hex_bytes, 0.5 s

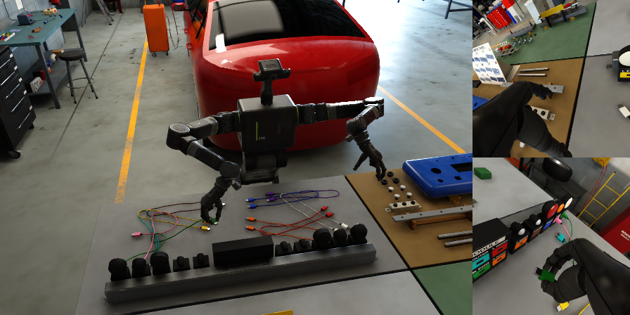R -130 1043 1123, 6 98 -18, -90 -2 -44, 12, tips 15 32 124, 24 59 125, 7 59 125, -10 42 56, -22 42 51. L 562 975 1331, -9 99 -10, -75 0 66, 96, tips 15 12 123, 24 -105 124, 6 -106 125, -10 -40 66, -21 -39 60. Base. Camera 1191, -2 55 84, 100 3 0

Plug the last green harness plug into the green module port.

7E45B5A6E7A7775B43FFF8008008008008008008008008008008008008008008007F97F1807800800800000800800800800800800800800800800800800800800800800800800
